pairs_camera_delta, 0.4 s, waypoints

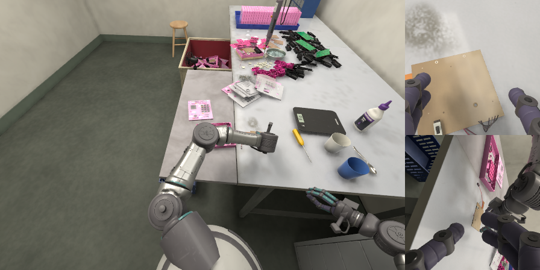R 334 183 485, -59 -30 75, -26 -80 -53, 12, tips 0 -12 96, 8 12 97, -8 12 97. L 282 8 716, 31 -10 94, 89 37 -26, 60, tips 0 34 99, 8 -37 100, -8 -37 100. Camera 611, 0 -61 -79

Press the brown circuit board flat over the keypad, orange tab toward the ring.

R: position x=+0 y=+0 z=+0 rotation rx=+0.1 ry=+0.0 rz=+0.0 grip=+1 thumb thumb_x=+0 thumb_y=+0 thumb_z=+0 index index_x=+0 index_y=+1 index_z=+0 middle middle_x=+0 middle_y=-1 middle_z=+0 | L: position x=-9 y=-17 z=+8 rotation rx=-3.3 ry=-12.6 rz=-9.5 grip=+18 thumb thumb_x=+0 thumb_y=+11 thumb_z=-3 index index_x=+0 index_y=-8 index_z=-3 middle middle_x=+0 middle_y=-7 middle_z=-3
